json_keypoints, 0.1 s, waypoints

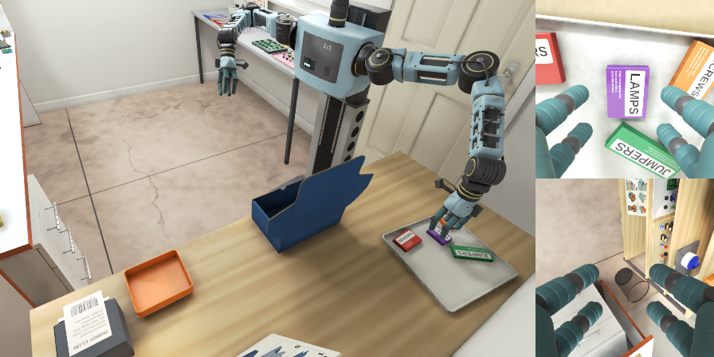R 379 -241 952, 35 45 -82, 18 83 53, 40, tips 19 -28 131, 19 28 131, -19 27 131, -19 -28 131. L 214 671 837, 0 0 -100, -99 17 0, 57, tips 18 37 131, 19 -37 131, -19 -37 131, -19 37 131. Base. Camera 1030 749 1513, -51 -55 -66, -76 64 5
{"right": {"points": [337.1, -294.5, 1050.3, 374.1, -265.3, 936.0, 384.9, -215.9, 967.7], "thumb": [18.6, -28.4, 130.9], "index": [18.6, 27.5, 130.7], "middle": [-18.6, 27.5, 130.7], "ring": [-18.6, -28.0, 131.0]}, "left": {"points": [214.5, 671.0, 956.8, 176.3, 677.4, 836.8, 252.7, 664.3, 836.8], "thumb": [18.4, 36.8, 131.1], "index": [18.6, -36.8, 131.0], "middle": [-18.6, -36.8, 130.9], "ring": [-18.6, 36.8, 130.8]}, "base": [0.0, 0.0, 0.000]}

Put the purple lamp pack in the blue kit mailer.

{"right": {"points": [337.9, -295.5, 1049.9, 374.6, -266.3, 935.5, 385.3, -216.6, 967.4], "thumb": [18.6, -28.5, 130.9], "index": [18.6, 27.8, 130.7], "middle": [-18.6, 27.7, 130.8], "ring": [-18.6, -27.9, 130.8]}, "left": {"points": [213.7, 671.1, 927.9, 175.4, 678.0, 807.8, 252.3, 664.7, 807.9], "thumb": [18.4, 37.9, 131.2], "index": [18.6, -37.2, 131.0], "middle": [-18.6, -36.9, 131.0], "ring": [-18.6, 36.9, 130.8]}, "base": [-0.2, 0.4, -0.001]}
